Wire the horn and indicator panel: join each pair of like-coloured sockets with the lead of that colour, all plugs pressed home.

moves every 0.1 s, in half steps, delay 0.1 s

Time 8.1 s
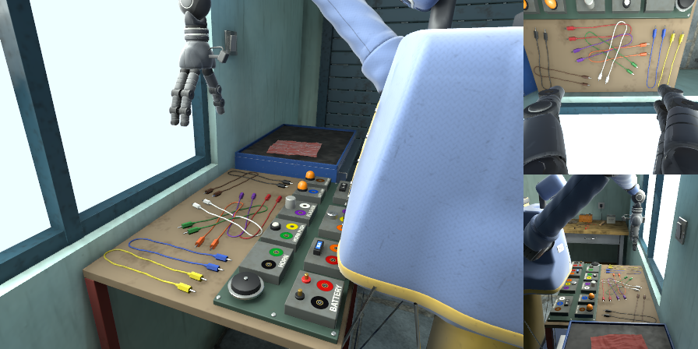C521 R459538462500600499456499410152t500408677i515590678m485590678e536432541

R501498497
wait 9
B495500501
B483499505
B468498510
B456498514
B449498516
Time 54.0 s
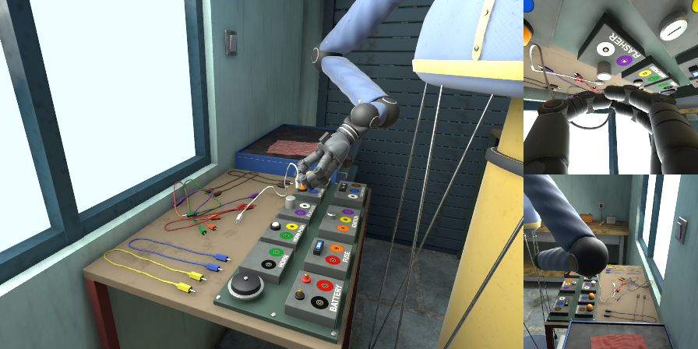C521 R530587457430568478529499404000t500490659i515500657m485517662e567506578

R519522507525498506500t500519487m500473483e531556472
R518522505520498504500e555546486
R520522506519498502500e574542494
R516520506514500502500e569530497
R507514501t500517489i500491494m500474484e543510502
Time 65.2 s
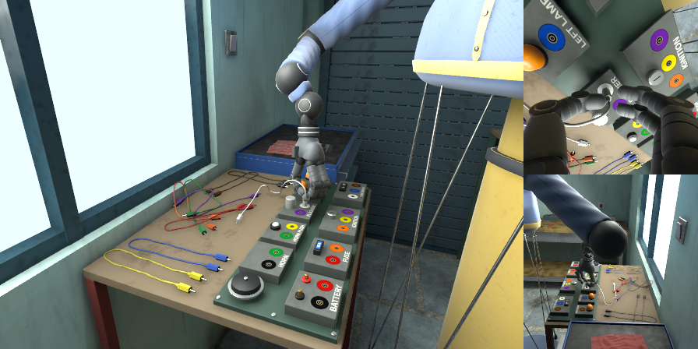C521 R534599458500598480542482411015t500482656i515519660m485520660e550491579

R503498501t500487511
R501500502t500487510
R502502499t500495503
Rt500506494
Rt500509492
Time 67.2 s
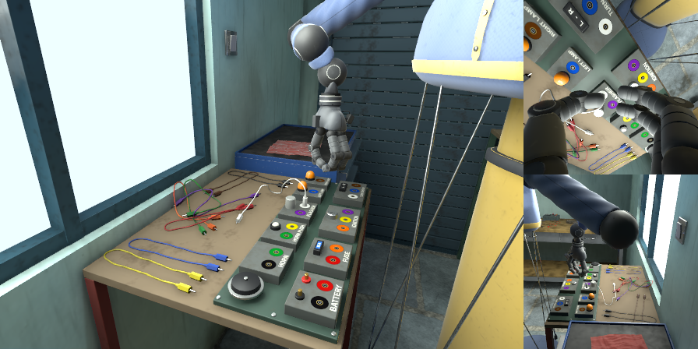C521 R544577461500599487533488406018t500479659i515519660m485520660e543480580

R441504492479558488500
R440512490476560487500
R440516490476560487500
R440518490477560484500
R440522490477560484500
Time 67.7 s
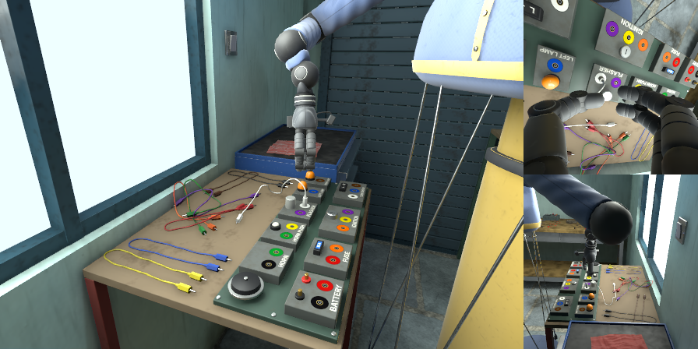C521 R529579459500596471483471406018t500479659i515519660m485520660e553475588

R437524492475562483500
R439526493474560481500
R439526493474558481500
R438530494474556481500
R435536493473556479500e517510503
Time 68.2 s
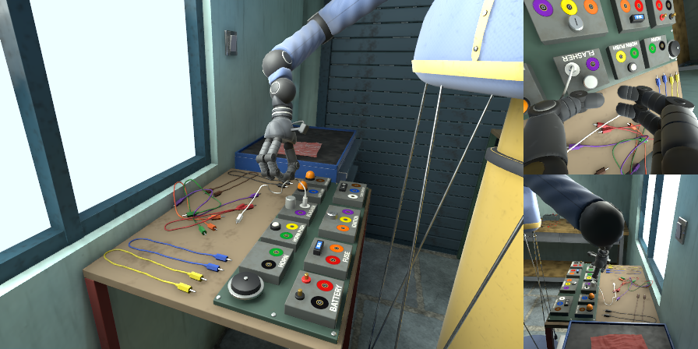C521 R510586456495586449427462444018t500479659i515519660m485520660e562476591

R435540493472556478500
R432546492472552478500
R434552491473544479500
R440558490480532485500
R452556491490520492500
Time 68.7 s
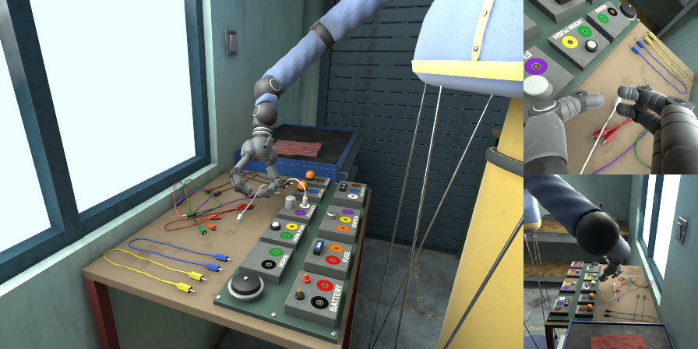C521 R493597454486575435405472488018t500479659i515519660m485520660e562483589

R472538493495510498500
R491518495
R499506498501502502500
R502502499
hold
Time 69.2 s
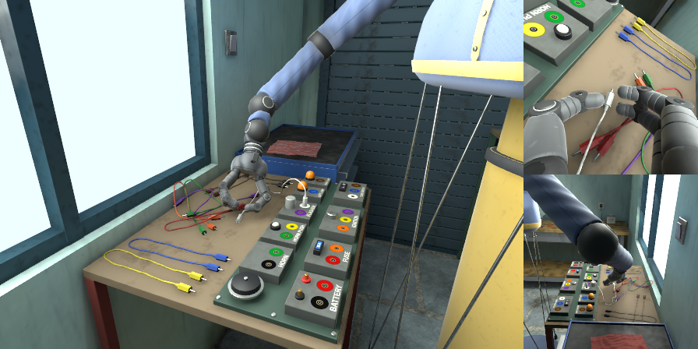C521 R486606453483572432403475499018t500479659i515519660m485520660e561490585

hold
hold
R506506495500506500500
R507514492500512500500
R504516494500510500500
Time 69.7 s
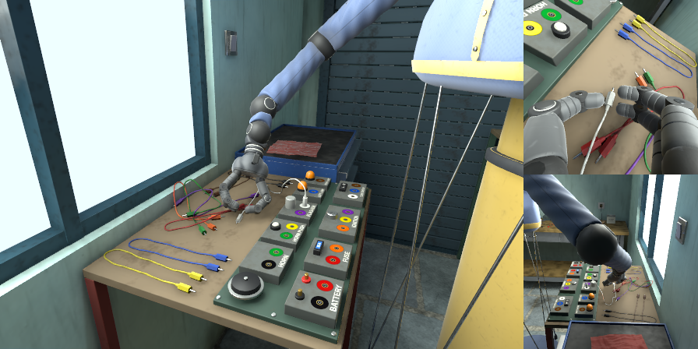C521 R486609452480572433403476503018t500479659i515519660m485520660e562492585

R500514496
R498512496
R498510496
hold
hold
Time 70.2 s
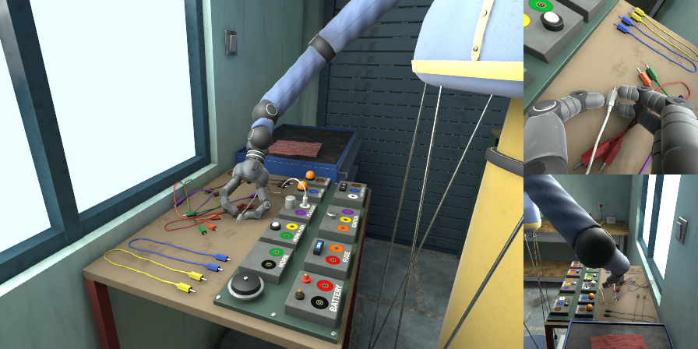C521 R486612452479572434403476505018t500479658i515519660m485520660e562494583

Rt500502500i500497500m500496500
Rt500503500i500495500m500495500
R501500497t500504500m500495500
Rt500504500i500495500m500494500
Rt500504500i500495500
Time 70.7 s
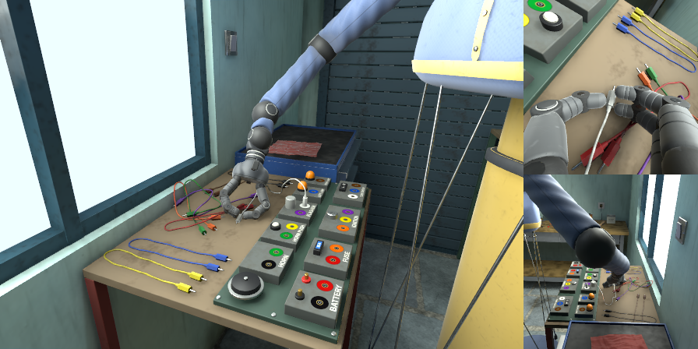C521 R485612452478572434403475505010t500483659i515514660m485516660e562494583

Rt500504500i500495500m500494500
Rt500504500i500495500m500494500
Rt500499500i500495500m500497500
Ri500495500m500499499
Ri500495500
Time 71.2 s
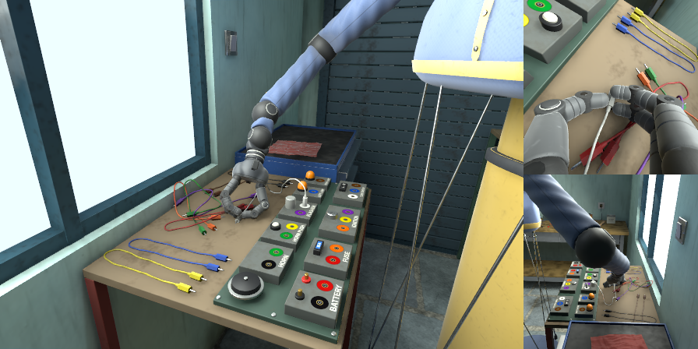C521 R485612452478572434403475505003t500485659i515507660m485514661e562494583

Rt500508496i500496497m500493497
Rt500516491i500491493m500486493
Rt500522485i500486489m500480489
Ri500489492
Ri500490494m500477488
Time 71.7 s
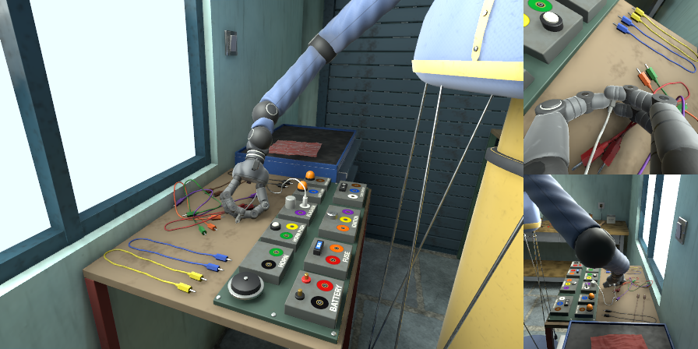C521 R485612452478572434403475505000t500488658i515499656m485516661e562494583

Rt500520486
Rm500476487
R504500498
R504488500
R507470501e499478512
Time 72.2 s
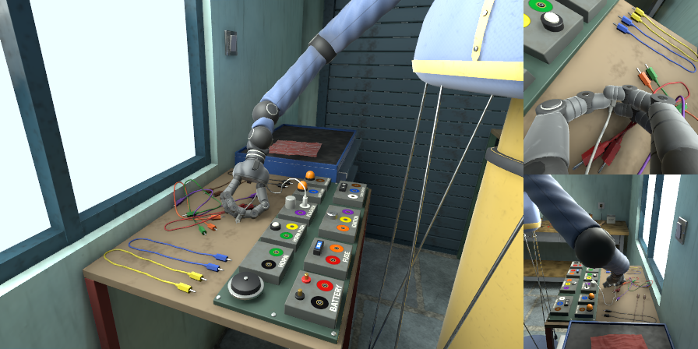C521 R486611452479572434403476505000t500488658i515499656m485516661e562494584

R523440502501496506500t500518488i500492495m500477488
R544420508500490515500t500515490i500494496m500480489
R567420515504482531500t500512493i500497498m500482491
R581432518507472548500m500483491
R585450518509468553500t500514491i500496497m500481490
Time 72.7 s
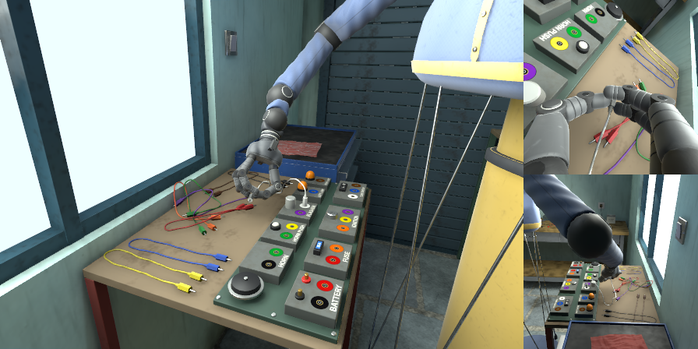C521 R497595455473570433409459494000t500488659i515499657m485515662e569482592

R584462519513468556500t500517488i500494495m500480488
R582472519518468558500t500518487i500492494m500478487
R582478519522470558500t500521484i500490493m500477487
R584484519526470556500t500522483i500489492m500476486
R579488518529470553500
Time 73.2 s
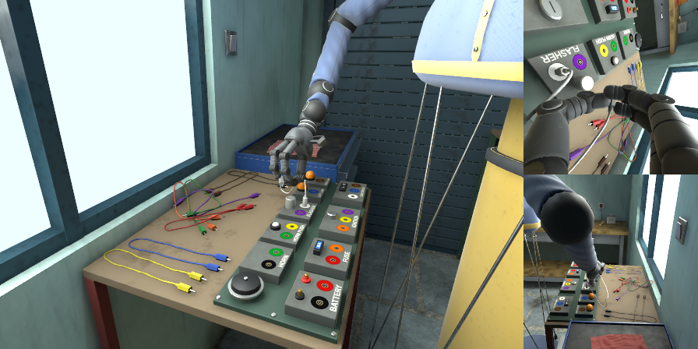C521 R519586461458563434448424460000t500488659i515499657m485516662e584468601

R576490518532472551500
R575494518534474550500
R574496517536474545500
R572498517540476543500
R569500516543476542500e517512499
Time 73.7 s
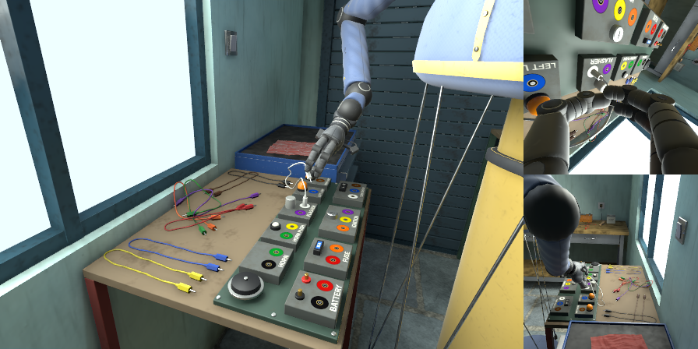C521 R539584466447562442499431428000t500488659i515498657m485516662e593464603

R569502516544476539500
R567504515547476535500
R569508516548476533500
R571510516549478530500
R571514516553478528500
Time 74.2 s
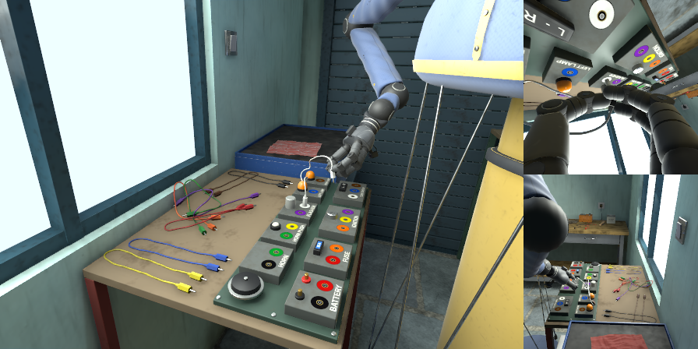C521 R558585473438565456536473411000t500488659i515498657m485516662e599471602

R573522515551480525500
R568534513542484518500
R555540510530490513500
R531530505514496507500
R511518499t500520485i500491493m500477487
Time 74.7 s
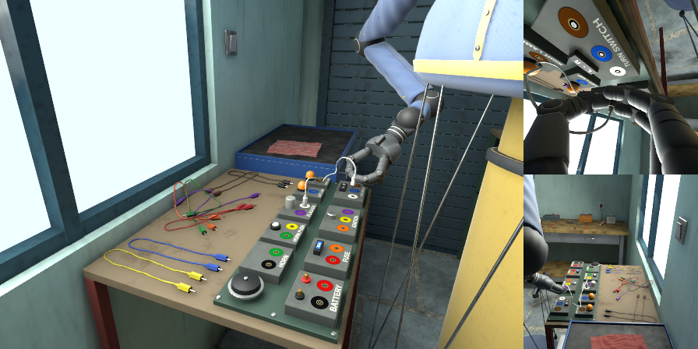C521 R575594478432567470551514415000t500489659i515498657m485516662e611488596

R501508497
R500502496t500518488i500493495m500479489
R501500497502500499500t500514490i500496497m500482491
Rt500511493i500498498m500485493
hold
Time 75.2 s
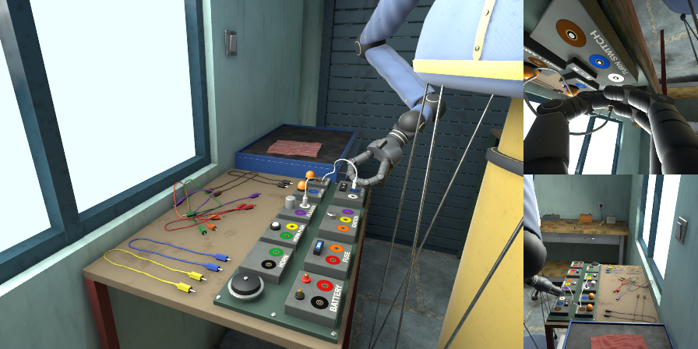C521 R576595478432567471551515415000t500488659i515499657m485516662e612489596

hold
hold
hold
R499498498
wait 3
R499502498504498498500
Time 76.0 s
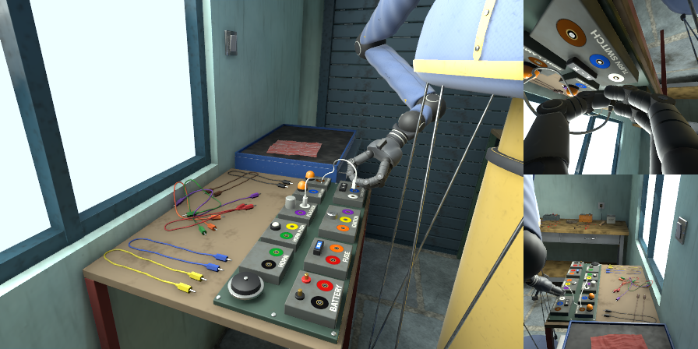C521 R575595478432567471551515415000t500488660i515499657m485516662e612489596

R497506499506498495500
R500508500506498493500
R500508500
R499508498
R501504497
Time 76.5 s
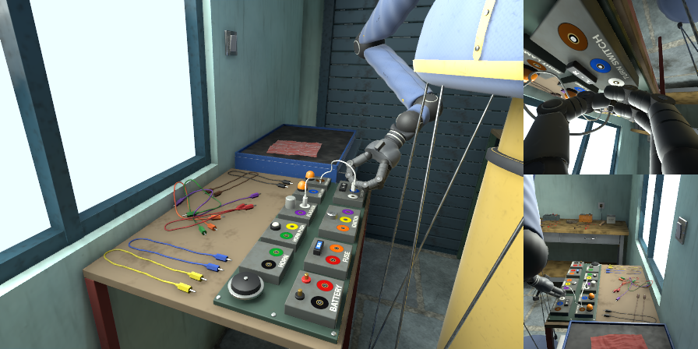C521 R575598478435570472553516417000t500488660i515499657m485516662e611489596

R501502497
R501502497
hold
R501502497
hold
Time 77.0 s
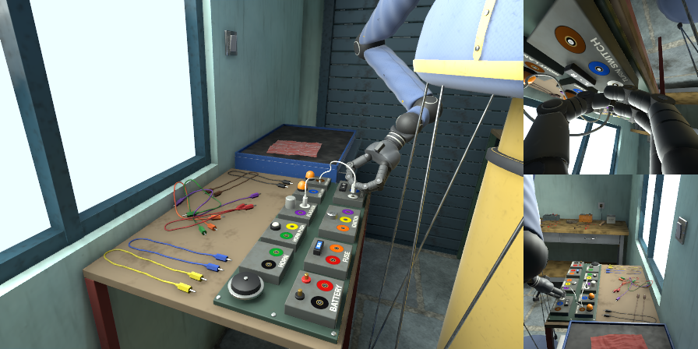C521 R575599478435570472553516417000t500488660i515499657m485516662e611490596

R499502498
R500504500
R502506499
Rt500513491i500496497m500484492
R501496497t500515489i500494496m500482491
